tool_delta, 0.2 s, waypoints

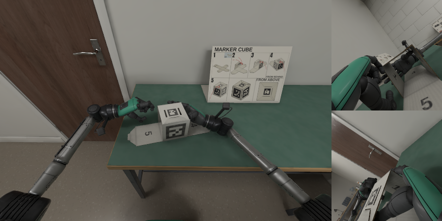R 35 370 370, -96 -10 -26, -26 3 96, 96, tips 19 -13 123, 22 117 119, 4 139 114, -16 134 108, -37 117 92. L -70 389 381, 77 61 16, -60 79 -13, 28, tips 17 -18 106, 16 -77 108, 6 -44 75, -10 -40 67, -21 -39 60. Base. Head 0 34. Camera 1258, 0 69 72, 100 0 0

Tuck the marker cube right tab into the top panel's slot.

R504499504500500500500t501500500i500500500m500501501r500500500l500500500 L500500500500500500499t500500500i500500500m499500500r500499500l499501501 E500500
